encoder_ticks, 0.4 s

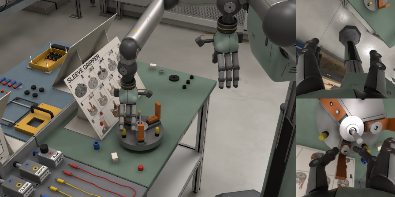R joints 90 16 -116 73 -63 8 70, 598 -104 100, 0 4 -100, 19 98 4, 36, tips 0 -27 145, 23 98 134, 0 26 147, -23 102 129. L joints 134 38 -87 140 -80 44 -73, 311 130 439, 0 0 -100, 0 -100 0, 126, tips 0 76 145, 23 -74 147, 0 -74 147, -23 -74 147. Torso joints 873. Base. Camera 697 1176 1119, -11 -80 -59, -99 14 -1
3074,2231,729,2882,1332,2142,2844,36,0,-27,145,23,98,134,0,26,147,-23,102,129,3567,2485,1057,3645,1135,2554,1217,126,0,76,145,23,-74,147,0,-74,147,-23,-74,147,873,0,0,2048

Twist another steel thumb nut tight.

3073,2212,731,2864,1310,2141,2874,19,0,-19,145,23,103,129,0,17,147,-23,103,129,3567,2484,1057,3645,1135,2554,1217,126,0,76,145,23,-74,147,0,-74,147,-23,-74,147,873,0,0,2048
